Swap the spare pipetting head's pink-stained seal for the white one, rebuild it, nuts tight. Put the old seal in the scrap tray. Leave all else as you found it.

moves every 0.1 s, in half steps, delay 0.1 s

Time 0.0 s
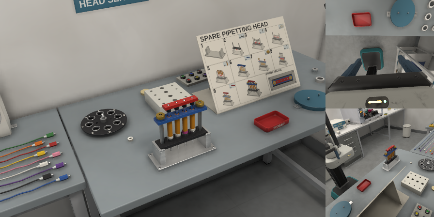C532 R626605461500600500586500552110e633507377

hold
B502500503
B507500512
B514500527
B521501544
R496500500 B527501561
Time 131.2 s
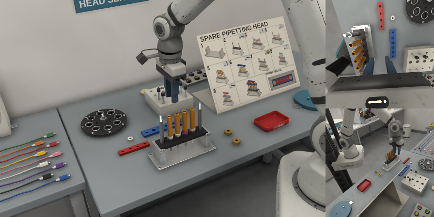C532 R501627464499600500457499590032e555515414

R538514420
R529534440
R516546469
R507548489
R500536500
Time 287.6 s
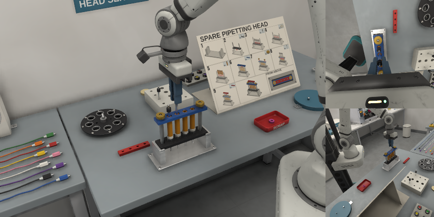C532 R502619447500600500458500591012e564508400

R500512500
R500512500
R500510500
R500510500
R500512500
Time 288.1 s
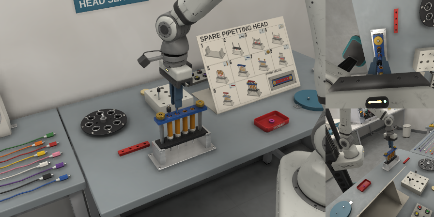C532 R503622447500600500458500591012e563509401

R500512500
R500512500
R500512500
R500512500
R500512500
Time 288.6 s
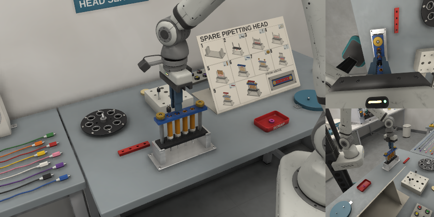C532 R503625447500600500458500591012e561509402

R502510499
R500508500
R500506500
R500504500
R500504500500500500510
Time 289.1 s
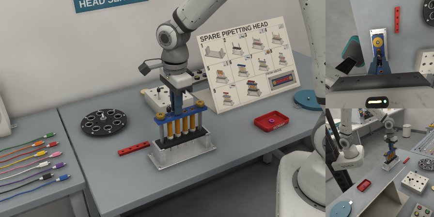C532 R503627447500600500458500591012e560510403

R500502500500500500508
hold
hold
hold
hold
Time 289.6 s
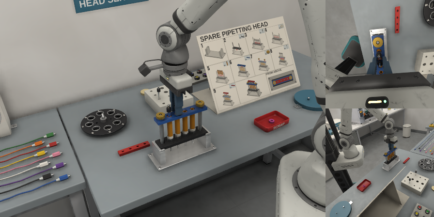C532 R503628447500600500458500591020e560510403

hold
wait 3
R500478500
R501454502
R501436506
R503434517500506500500
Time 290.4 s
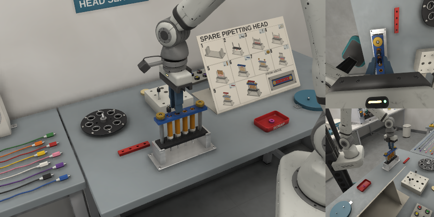C532 R503624447500600500458500591020e562509402

R504448549500526500500
R508464582500548500503
R512478608500562500500
R513482616500566500500
R513484616500566500500
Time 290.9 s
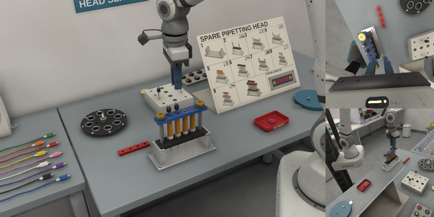C532 R504612461500600500484500599023e564509405

R512484619500566500500
R512484619500566500500
R512482619500568500500
R513482616502568499503
R511484618502566499504
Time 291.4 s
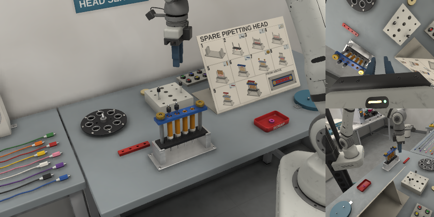C532 R506608491500600499541501591023e559517422

R512492619502570499500
R513506616500572500500
R513532600501562502500
R508558577503546501500
R504582549502524499500
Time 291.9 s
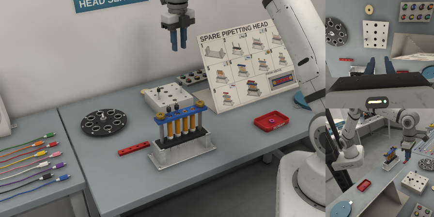C532 R509608520500600499585500553027e554530441

R502598527
R502606511
R501602502501500502500
R500588500
R500566500
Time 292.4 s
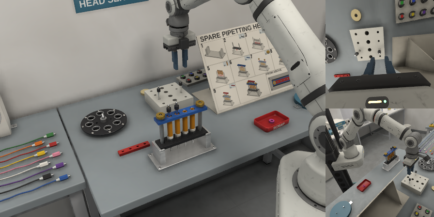C532 R510632527500600499590500543027e551541450

R500536500
R499512498
hold
hold
hold
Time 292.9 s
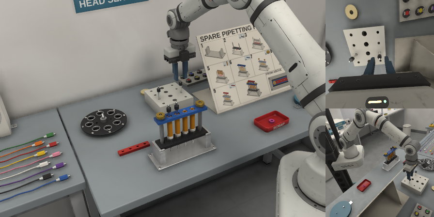C532 R509641527500600500590500543027e550543452

R500516500
R500534500
R500546500
R500542500
R500528500
R502516499
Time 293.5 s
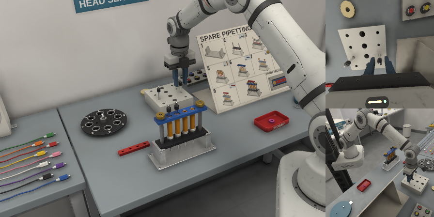C532 R509648527500600500590500543027e549547454

hold
hold
R500500500
R500500500500500500481
hold
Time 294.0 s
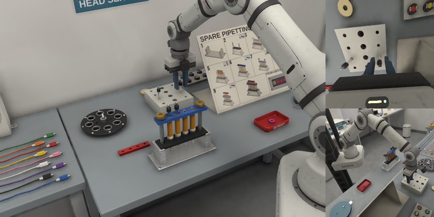C532 R509650527500600500590500543027e548547455

hold
hold
hold
hold
R500500500500500500495
R500500500500500500504
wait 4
R500474500
R500446500
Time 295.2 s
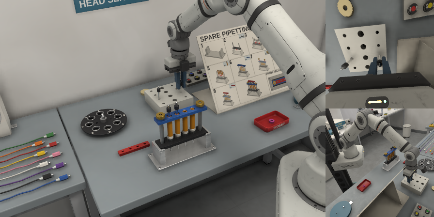C532 R509650527500600500590500543013e548547455

R500412500
R499398498
R500386500
R501384497
R500384493
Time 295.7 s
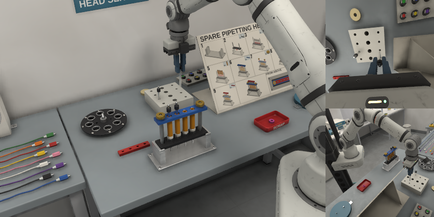C532 R509630527500600500590500543012e551540450

R500390481500496500500
R499404456500480500500
R499420433500462500500
R497448408499444498500
R497474392499432498500
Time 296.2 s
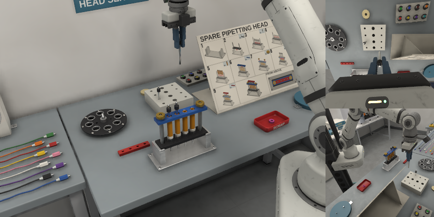C532 R509604519500600500584500554012e555529439

R495494385499428498500
R497500384500430500500
R497502384500432500500
R497502384500432500500
R497502384499432498500
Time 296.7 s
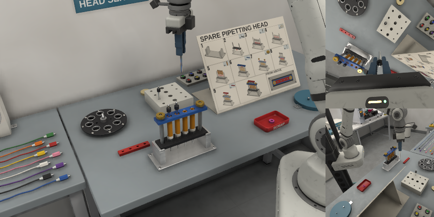C532 R509602491500600501539499592012e561515419

R497502384499434498500
R497502384498434501500
R498502386498434501500
R497506396500438500500
R497514411499446498500
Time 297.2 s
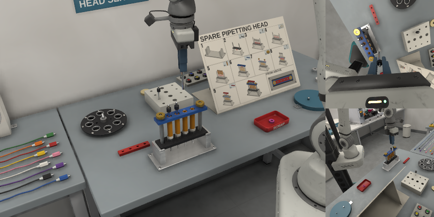C532 R509602462500600501482499598012e569507401

R498526443497466499500
R500534477
R499532498
R498520501
R500506500
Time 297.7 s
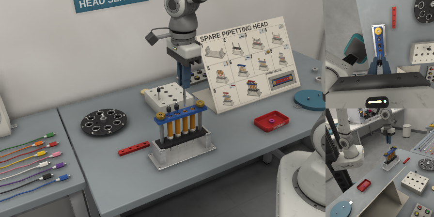C532 R509609449500600500457501590012e571506397

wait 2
R500500500
hold
R500502500
R500506500
R500510500
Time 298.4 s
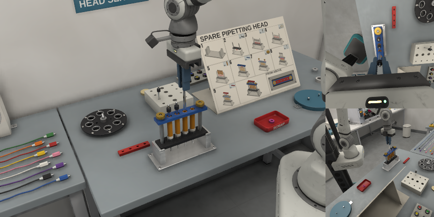C532 R509610449500600500457500590012e571506397

R500512500
R500510500
R500508500
R500506500
R500506500
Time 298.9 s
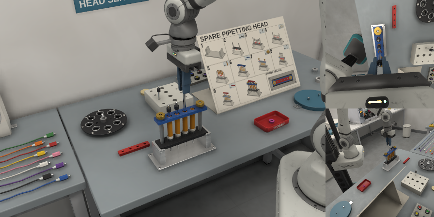C532 R509612449500600500457500590012e570507398

R500508500
R500510500
R500512500
R500510500
R500510500
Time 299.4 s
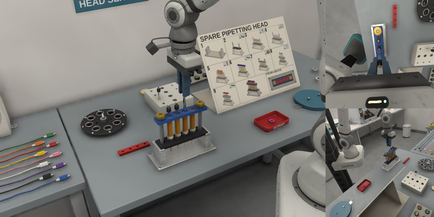C532 R509615449500600500457500590012e569507399

R500512500
R500512500
R500512500
R500512500
R500512500
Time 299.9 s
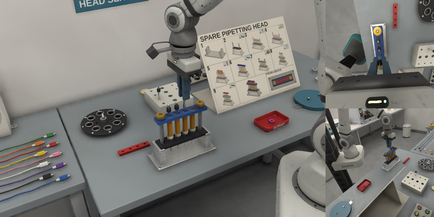C532 R509618449500600500457500590012e568507400

R500512500
R502510499
R500510500
R500512500
R500512500
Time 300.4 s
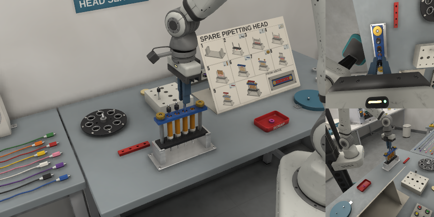C532 R509621449500600500457500590012e566508401

R500512500
R500512500
R500512500
R500512500
R502510499
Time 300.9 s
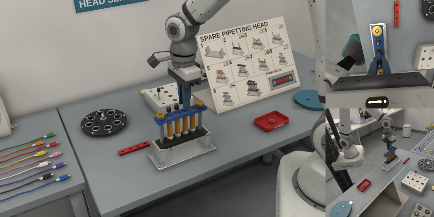C532 R508624449500600500457500590012e565509402

R502512499
R500512500
R500510500
R500506500
R500506500
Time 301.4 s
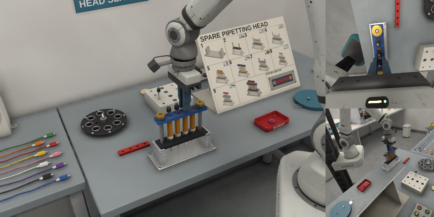C532 R509627449500600500457500590012e563509403

hold
R500504500500500500510
R500500500500500500508
hold
hold
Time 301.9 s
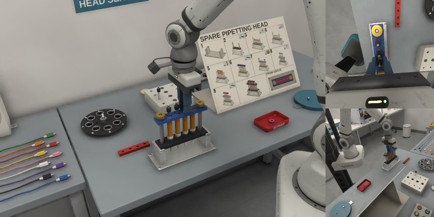C532 R509628449500600500457500590021e563509404

R500500500
hold
hold
R500476500
R500454500
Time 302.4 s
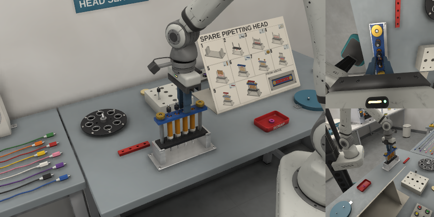C532 R509628449500600500457500590020e563509404

R499438506501504502500
R495442519500510500500
R485470552500532500500
R477502580500554500503
R471528602500570500500
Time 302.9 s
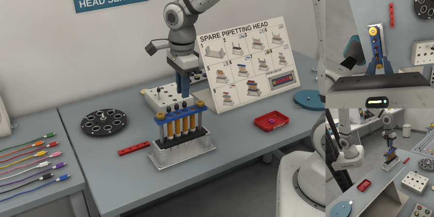C532 R507616454500600500466500594020e566508402

R469534610500574500504
R468534612500576500500
R466534613500576500500
R466536613500576500500
R469536613503574501500
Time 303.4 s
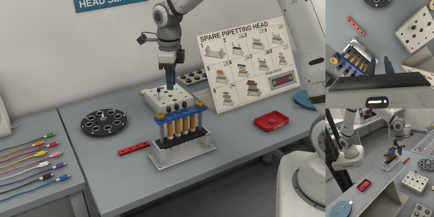C532 R499624480500600499528501596024e553518421

R469536613503574501500
R468534612501574502503
R470538603500572500500
R474540591500566500500
R481542561501544502500
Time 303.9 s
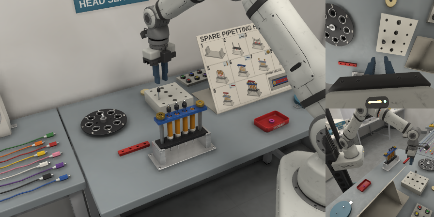C532 R490633508500600499580500560027e542537441

R491542531
R496528509
R499510503502500499500
hold
hold
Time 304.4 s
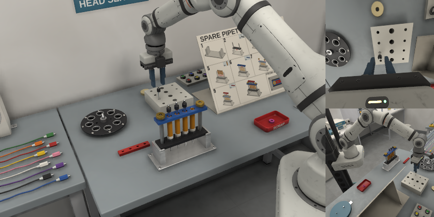C532 R488641516500600500590500543027e539546448

hold
R499516498
R501534497
R502546499
R500542500
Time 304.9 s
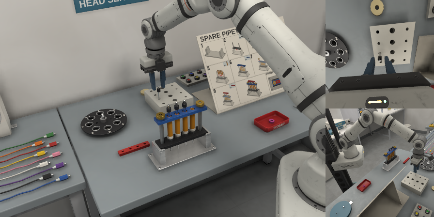C532 R488645516501600500590500543027e538547448

R500528500
R500516500
hold
hold
R502498499500498500481
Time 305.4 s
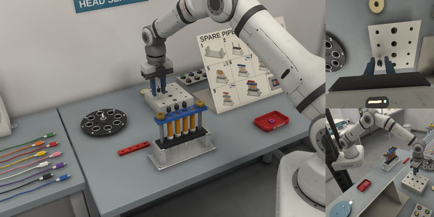C532 R488650516500600500590500543027e537550450

hold
R500500500
hold
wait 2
R499500498500500500495
R499500498500500500504
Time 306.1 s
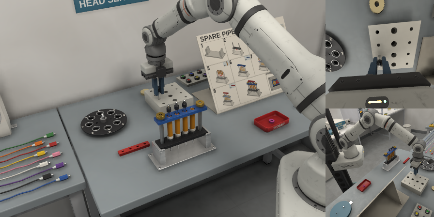C532 R488650516501600500590500543013e537550450

hold
hold
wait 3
R500478500
R500454500
R500432500
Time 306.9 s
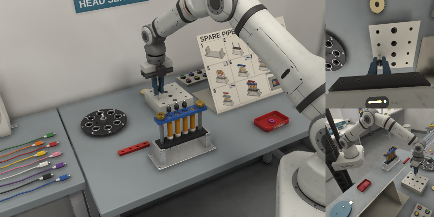C532 R488648516501600500590499544013e537549449

R502430496
R508430483500488500500
R515436463500474500500
R527442434500454500500
R535448412500440500500
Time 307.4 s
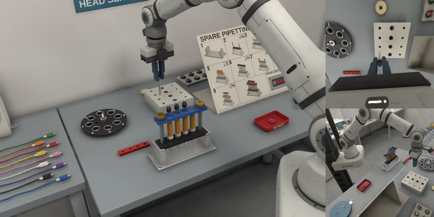C532 R490631511500600500584500554012e541540444

R540450400500432500500
R540450398500430500500
R540452398499428498500
R541452399499428498500
R541452399499430498500
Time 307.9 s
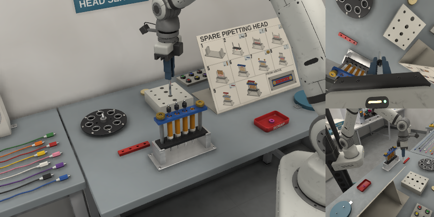C532 R500619487500600501539499592012e552520425

R540450398497430499500
R540450398497430499500
R540452400499430498500
R538458406499432498500
R535468415499438498500
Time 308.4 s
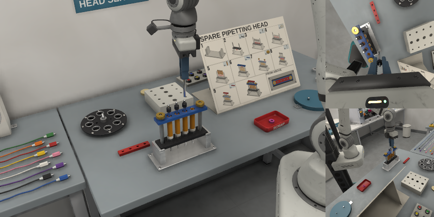C532 R511607462500600500480500598012e567508404

R522496444498460501500
R509524476
R500532496
R498522501499500498500
hold
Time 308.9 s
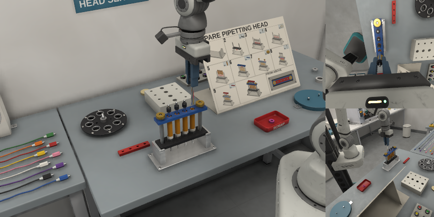C532 R515609452500600499457500590012e574506396

R500502500
hold
hold
hold
R501502502
R501506502
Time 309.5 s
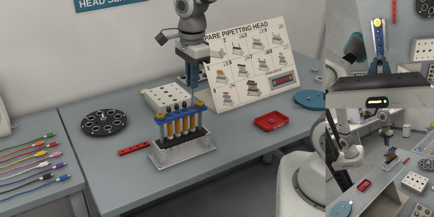C532 R515610452500600499457501590012e573506396

R500510500
R500510500
R500510500
R500508500
R500506500
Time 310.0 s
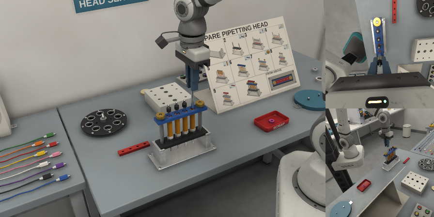C532 R515612452500600499457501590012e573506397

R500506500
R500508500
R500510500
R500510500
R500510500
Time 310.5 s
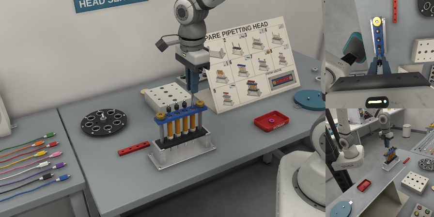C532 R515614452500600499457501590012e572506398

R500512500
R500512500
R500512500
R500512500
R502512499
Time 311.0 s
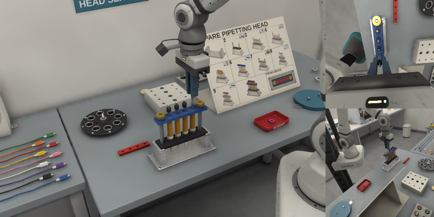C532 R515617452500600499457501590012e570507399

R502512499
R500510500
R500510500
R500512500
R500512500
